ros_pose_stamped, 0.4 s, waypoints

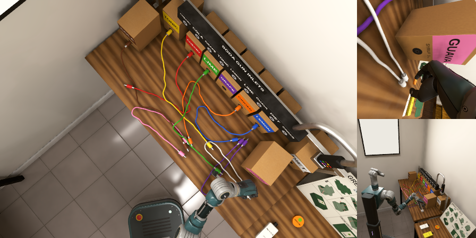R 303 -536 54, -66 -28 -70, 39 -92 -1, 16, tips 15 25 124, 15 69 125, 6 43 74, -10 40 66, -21 39 60. Base. Camera 605 -240 1338, 8 -2 -100, -17 -99 1
pose: {position: {x: 0.3030, y: -0.5363, z: 0.0541}, orientation: {x: 0.903, y: 0.187, z: -0.380, w: 0.076}}
gripper: {position: 0.0159}
thumb: {thumb_x: 0.0149, thumb_y: 0.0252, thumb_z: 0.1240}
index: {index_x: 0.0148, index_y: 0.0689, index_z: 0.1252}
middle: {middle_x: 0.0062, middle_y: 0.0433, middle_z: 0.0740}
ring: {ring_x: -0.0099, ring_y: 0.0402, ring_z: 0.0660}
little: {little_x: -0.0213, little_y: 0.0386, little_z: 0.0599}
base: {forward: 0.0000, left: 0.0000, turn_left: 0.000}

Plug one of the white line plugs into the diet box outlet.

pose: {position: {x: 0.3030, y: -0.5361, z: 0.0433}, orientation: {x: 0.903, y: 0.189, z: -0.379, w: 0.077}}
gripper: {position: 0.0162}
thumb: {thumb_x: 0.0152, thumb_y: 0.0247, thumb_z: 0.1240}
index: {index_x: 0.0146, index_y: 0.0689, index_z: 0.1251}
middle: {middle_x: 0.0063, middle_y: 0.0438, middle_z: 0.0740}
ring: {ring_x: -0.0100, ring_y: 0.0402, ring_z: 0.0660}
little: {little_x: -0.0210, little_y: 0.0386, little_z: 0.0600}
